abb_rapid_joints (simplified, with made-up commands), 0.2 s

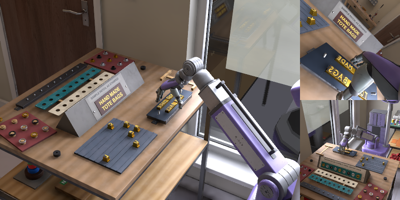R joints 15 123 66 7 -90 -14, 592 -114 27, -6 -4 -100, 100 -1 -6, 93, tips 15 -10 122, 21 104 119, 4 106 123, -13 105 119, -28 101 98. Torso joints 289. Base. Camera -86 1203 1021, 42 -72 -55, -86 -51 1
MoveAbsJ [15.3,122.8,66.0,6.6,-89.7,-13.8], v10, fine, tool0;
g_MoveTo 93.1;
Set_thumb [15.1,-9.9,121.9];
Set_index [21.0,104.1,118.8];
Set_middle [4.1,105.6,122.6];
Set_ring [-12.8,105.0,119.1];
Set_little [-28.0,101.5,98.4];
Set_torso [289.4];
Set_base [0.0,0.0,0.0];

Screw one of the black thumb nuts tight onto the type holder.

MoveAbsJ [15.4,123.7,71.4,6.6,-90.6,-13.7], v150, fine, tool0;
Set_thumb [15.4,-9.5,121.8];
Set_index [21.0,104.2,118.4];
Set_middle [4.1,105.4,122.6];
Set_ring [-12.7,105.1,119.1];
Set_little [-28.0,101.5,98.1];
Set_base [0.1,0.0,0.0];
